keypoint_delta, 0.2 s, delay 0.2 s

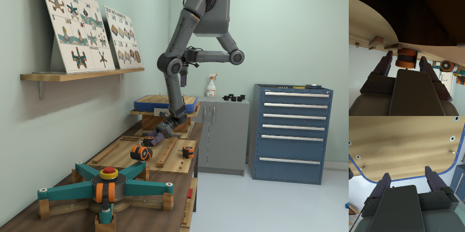R 65 162 1940, 0 100 0, 14 0 99, 94. L -117 434 1510, -73 57 -36, 44 0 -90, 74. Base. Camera 474, 1 19 98, 100 -3 0

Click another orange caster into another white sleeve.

L500500500486500527513500472 B500500500
